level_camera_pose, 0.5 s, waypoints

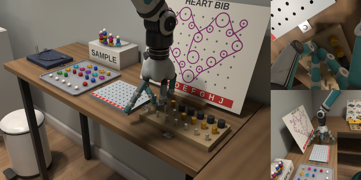R 66 438 745, 0 100 0, 81 0 -59, 5, tips 0 -11 146, 109 -36 133, 6 8 147, -6 8 147, -109 -36 133. Base. Camera 1280, 0 47 88, 100 1 0
R516610436500600500581500441005t500500500i500500500m500500500r500500500l500500500 B500500500

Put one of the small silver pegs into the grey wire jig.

R509600448500600500581500441000t500503499i493502505m498497498r502497498l507503505
